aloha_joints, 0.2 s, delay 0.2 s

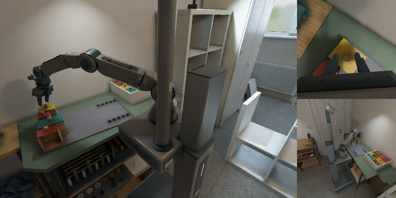R joints -37 64 -8 45 10 50 -6, 704 441 152, 29 21 -94, 59 -81 0, 42. Torso joints 611. Base. Camera -382 501 617, 65 -59 -48, -68 -74 -2
[-0.651, 1.123, -0.145, 0.791, 0.177, 0.876, -0.103, 0.39, 0.611, 0.000, 0.000, 0.000]

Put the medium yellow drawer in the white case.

[-0.650, 1.154, -0.140, 0.803, 0.177, 0.834, -0.105, 0.31, 0.611, 0.000, 0.000, 0.000]
